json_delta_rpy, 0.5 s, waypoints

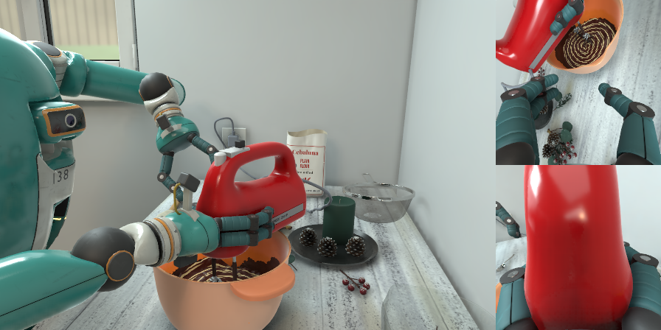R 465 -201 958, 76 64 -7, 64 -77 1, 70, tips 0 -43 146, 12 43 147, -12 45 147. L 397 -42 956, 33 -60 -73, -88 8 -46, 60, tips 0 40 146, 12 -38 146, -12 -38 147. Base. Camera 388 -770 1195, 14 95 -27, 99 -15 0

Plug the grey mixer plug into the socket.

{"right": {"position": {"x": 16.9, "y": 9.3, "z": 2.8}, "rotation": {"roll": -0.5, "pitch": 0.1, "yaw": 0.0}, "grip": 0.44, "thumb": {"thumb_x": 0.0, "thumb_y": 42.6, "thumb_z": -14.3}, "index": {"index_x": 0.0, "index_y": -34.1, "index_z": -8.4}, "middle": {"middle_x": 0.0, "middle_y": -35.3, "middle_z": -7.3}}, "left": {"position": {"x": -0.9, "y": 0.1, "z": -0.2}, "thumb": {"thumb_x": 0.0, "thumb_y": -0.4, "thumb_z": 0.1}, "index": {"index_x": 0.0, "index_y": -1.3, "index_z": 0.0}, "middle": {"middle_x": 0.0, "middle_y": -0.8, "middle_z": -0.3}}, "base": {"forward": 0.1, "left": -0.3, "turn_left": 0.0}}
